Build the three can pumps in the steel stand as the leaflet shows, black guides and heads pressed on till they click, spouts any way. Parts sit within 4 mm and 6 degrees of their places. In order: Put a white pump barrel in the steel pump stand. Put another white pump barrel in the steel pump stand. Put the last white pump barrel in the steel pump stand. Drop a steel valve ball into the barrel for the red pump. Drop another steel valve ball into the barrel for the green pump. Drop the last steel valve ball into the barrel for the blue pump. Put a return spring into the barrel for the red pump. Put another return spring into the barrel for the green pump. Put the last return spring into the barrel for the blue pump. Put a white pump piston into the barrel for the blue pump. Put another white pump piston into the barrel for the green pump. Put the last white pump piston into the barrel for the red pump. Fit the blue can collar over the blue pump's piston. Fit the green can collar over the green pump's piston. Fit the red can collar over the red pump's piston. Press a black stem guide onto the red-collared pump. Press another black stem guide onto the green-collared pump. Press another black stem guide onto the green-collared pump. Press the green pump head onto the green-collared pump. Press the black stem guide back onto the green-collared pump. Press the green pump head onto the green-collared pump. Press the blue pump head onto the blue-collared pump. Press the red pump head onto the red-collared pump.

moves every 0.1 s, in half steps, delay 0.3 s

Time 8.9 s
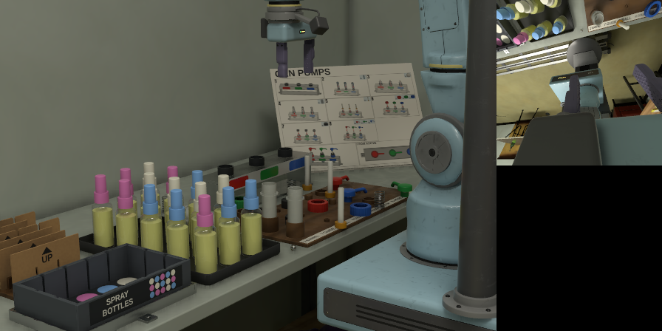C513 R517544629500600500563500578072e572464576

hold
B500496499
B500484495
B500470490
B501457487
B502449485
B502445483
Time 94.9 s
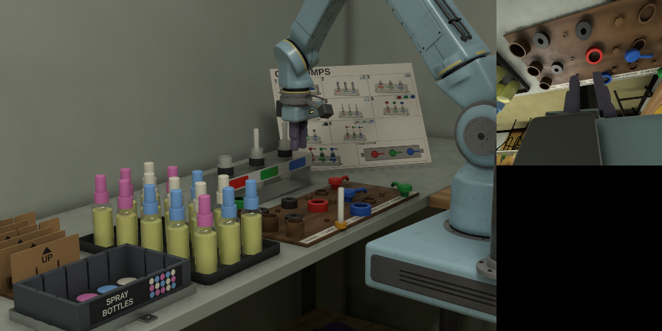C513 R529592684500600501563500578019e563481637

R550522417500500500500
R540524433
R530524452
R516516477
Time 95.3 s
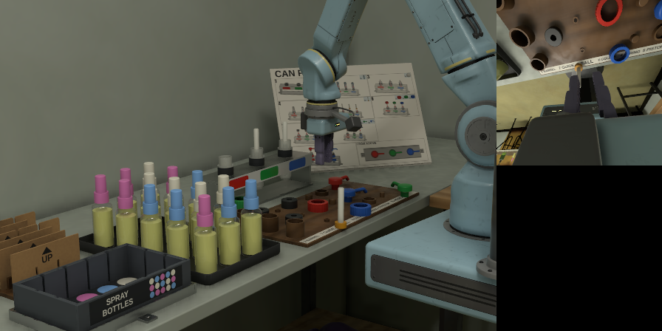C513 R541596664500600500563500578019e569475629

hold
hold
hold
R498524499
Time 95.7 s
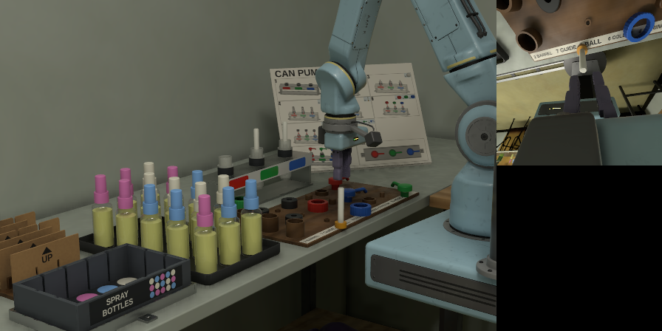C513 R546600655500600501563500578019e569475628

R497546496
R498550499
R504538502
R502520501
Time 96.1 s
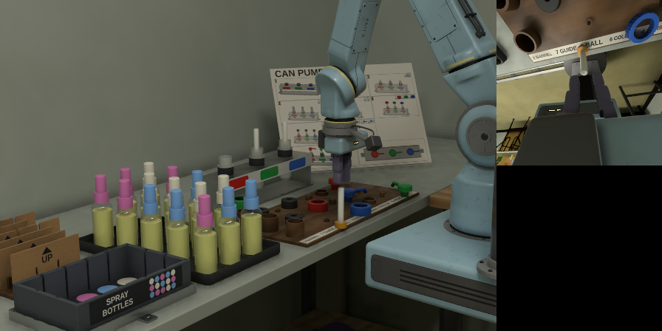C513 R546605655500600500563500578019e565478632

R499506502
hold
R500500500500500500490
R500500500
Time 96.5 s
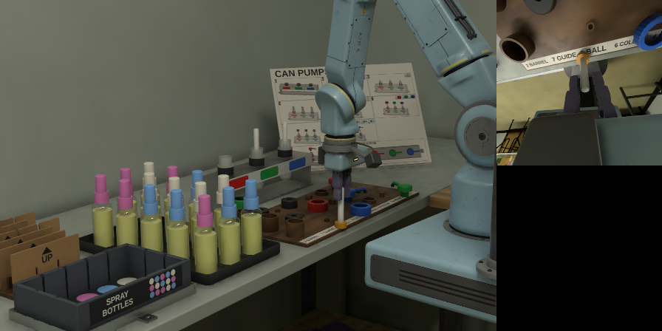C513 R546610655500600500563500578019e562481636

R502500501
R501500503
R500500500500500500497
hold
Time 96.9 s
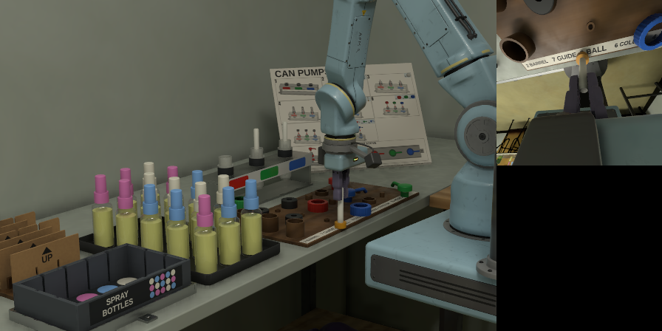C513 R546610655500600500563500578011e562481636

R500500500
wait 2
R486480511
R466458523
R448448537
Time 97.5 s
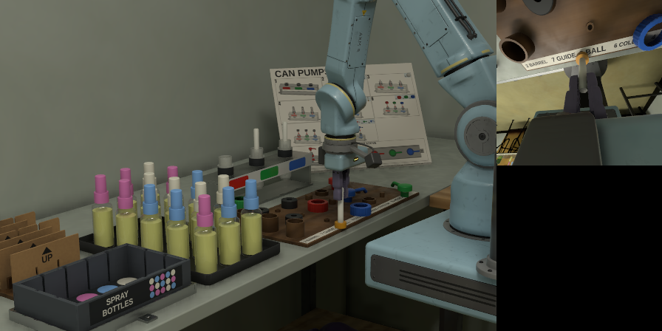C513 R546610655500600500563500578011e562481636

R433446550
R425448557
R423450556
R422454555
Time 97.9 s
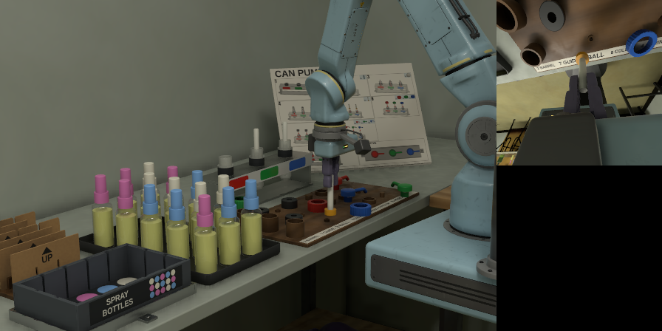C513 R538601662500600500563500578011e563479631

R421454557
R420456559
R420460559
R420464559
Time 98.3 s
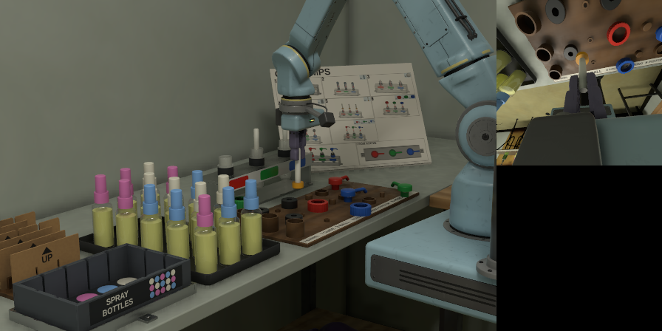C513 R521590675500600500563500578011e559482633

R417466560
R418472558
R423482556
R438498545
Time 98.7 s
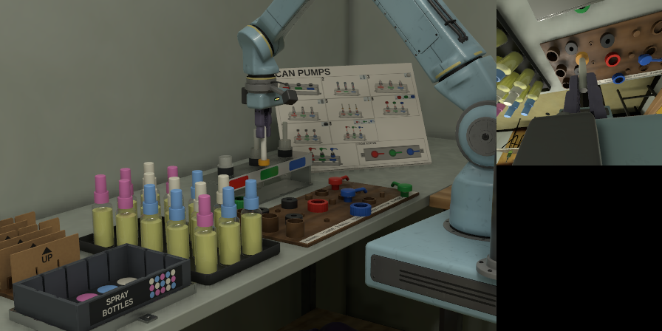C513 R503582688500600500563500578011e551490639

R456508532
R477508515
R493504505
hold
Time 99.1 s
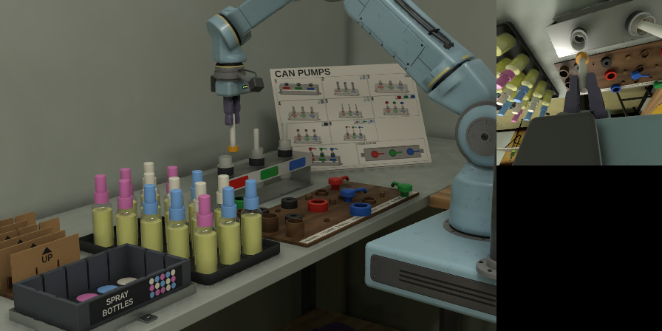C513 R489579699500600500563500578011e543501646

hold
R500506500
R501514498498500499500
R501520498
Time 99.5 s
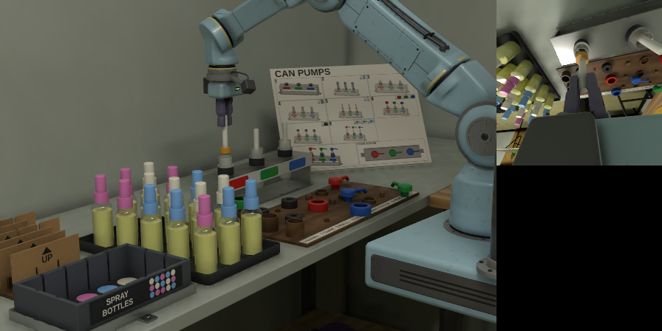C513 R487580701500600500563500578011e542502647

R500524500
R500538500
R500552500
R500550500
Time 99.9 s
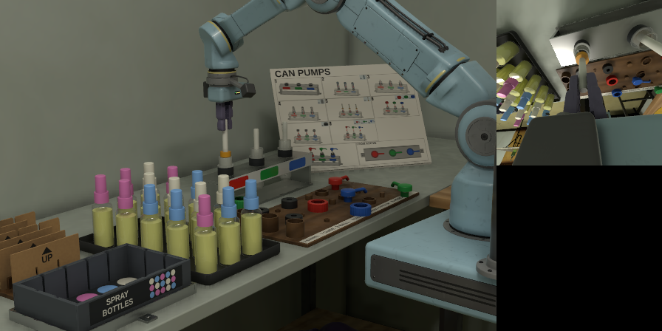C513 R487583701500600499563500578011e541504648

R502538501
R502524501
hold
R501510498
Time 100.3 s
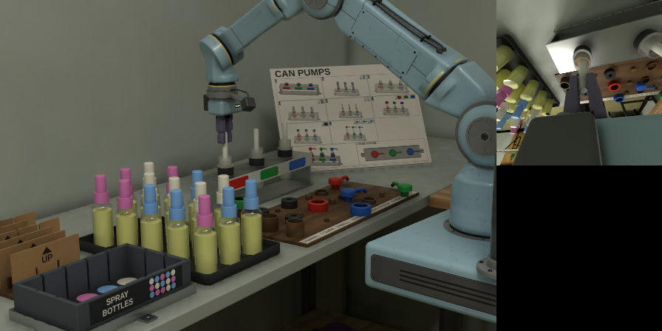C513 R487591701500600500563500578011e540507649

hold
hold
R500504500
R500500500498500499508
hold
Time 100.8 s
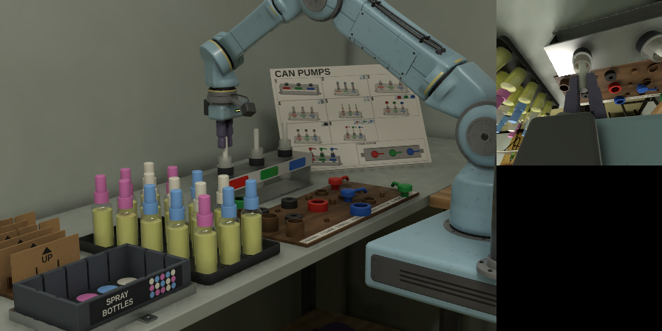C513 R487592701500600500563500578011e540507649

hold
R500498500
hold
hold
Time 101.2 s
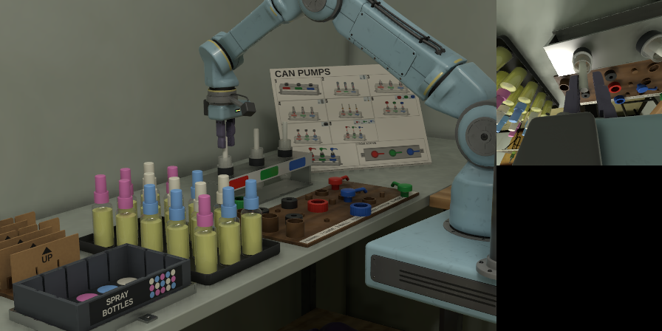C513 R487592701501600499563500578019e540507649

hold
hold
hold
hold
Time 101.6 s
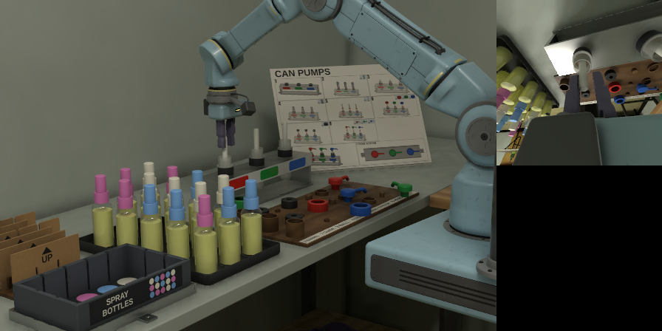C513 R487592701501600499563500578019e540507649

hold
R510496485e502484483
R523496471500500500535
R548502466
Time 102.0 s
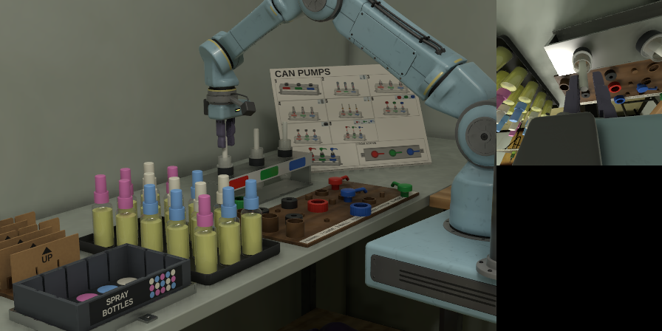C513 R487592701501600499563500578019e540507649

R574514472
R592522472
R595526469
R599530471
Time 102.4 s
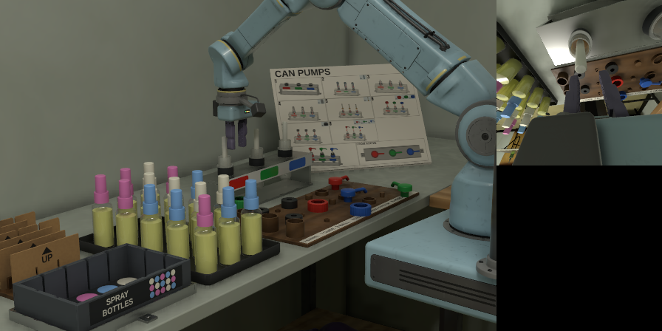C513 R497593694500600499563500578040e544498644

R598532472
R600534473500500500500
R599534475
R598536477
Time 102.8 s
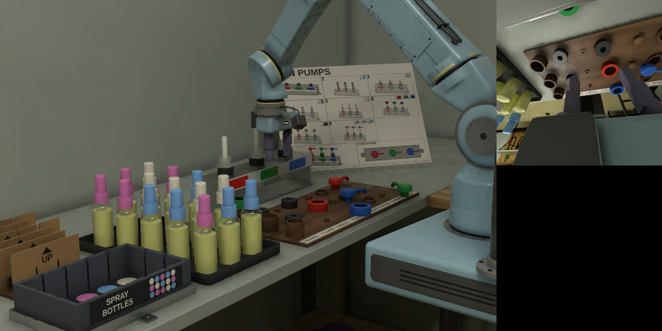C513 R518599687500600499563500578054e554490643

R596538478
R594540477
R591540478
R571540482
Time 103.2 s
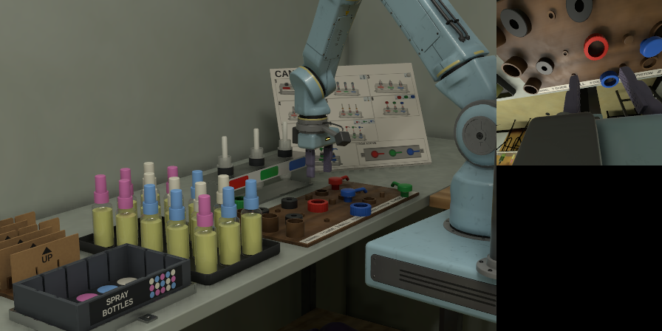C513 R540607681500600499563501578054e562486646

R550536489
R525522494
R508506497
R500500500503500499500
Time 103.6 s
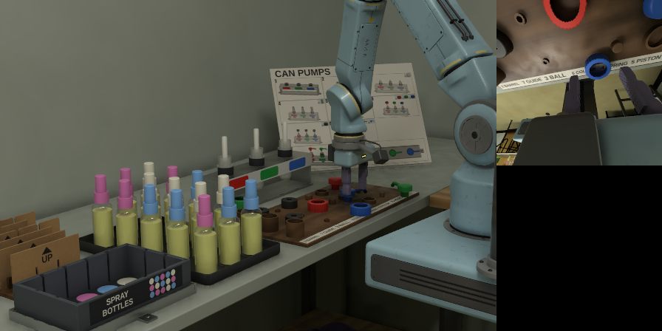C513 R555616677500600499563501578054e568487653

hold
R500500500500500500500
hold
hold
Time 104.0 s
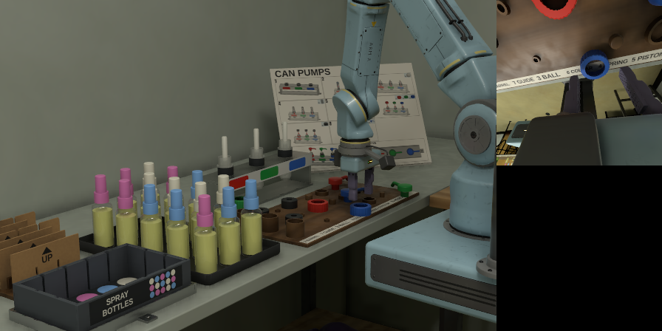C513 R556616677500600500563500578054e568488653

R501516498
R501530498
R500530500
R502522501
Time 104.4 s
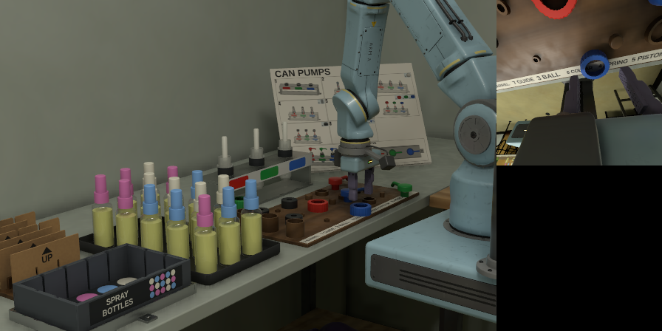C513 R557618676500600500563500578054e568489654

R502512501
hold
hold
R500500500500500500487
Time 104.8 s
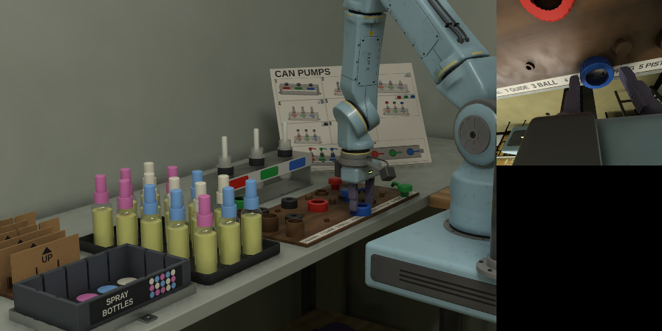C513 R557623676500600500563500578054e566492658

hold
R501500503
hold
hold
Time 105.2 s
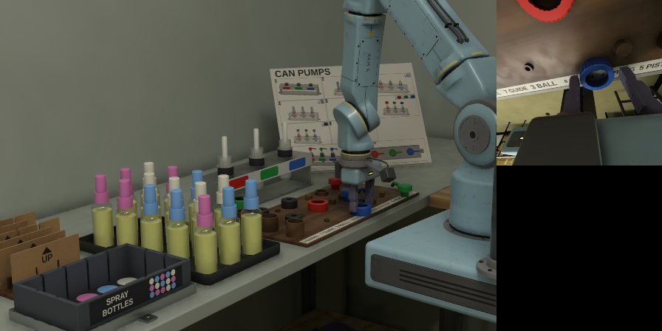C513 R557623676500600500563500578046e566493658

hold
R491476513500500500496
R481452531
R470438548
R462432564
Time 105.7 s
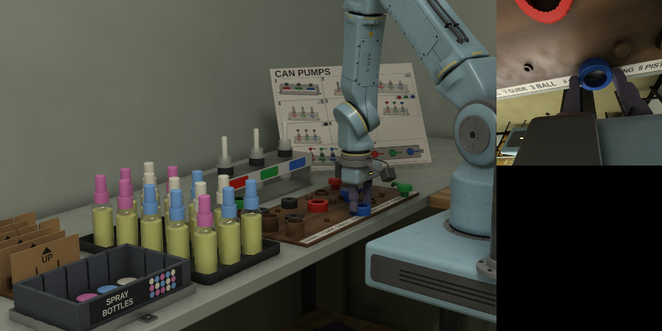C513 R557622677500600500563500578044e567491657

R457432570
R456436572
R454438575
R455438578
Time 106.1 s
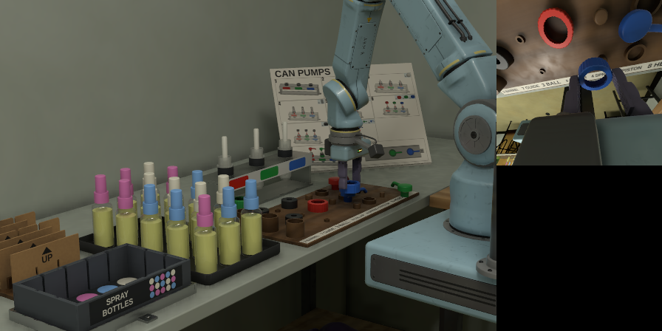C513 R550608689500600500563500578044e568487652

R453440577
R453444577
R452446579
R451450581
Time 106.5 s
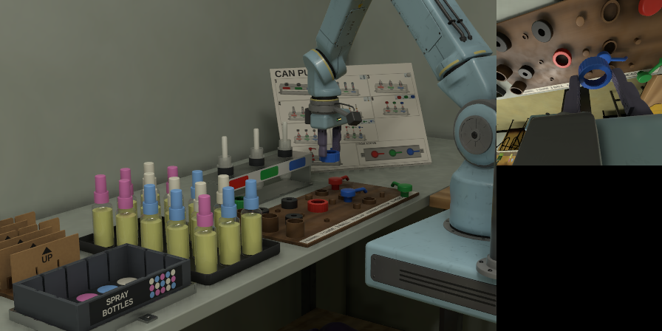C513 R540594706500600500563500578044e567488653

R449454582
R449462582
R452478579
R457498570
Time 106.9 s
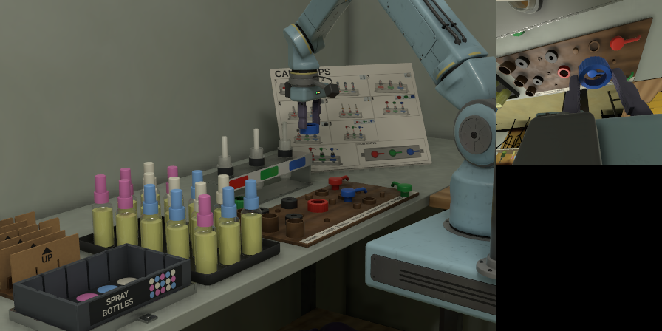C513 R530583724500600500563500578044e563496661

R468526551
R480550532
R492564516
R500564504
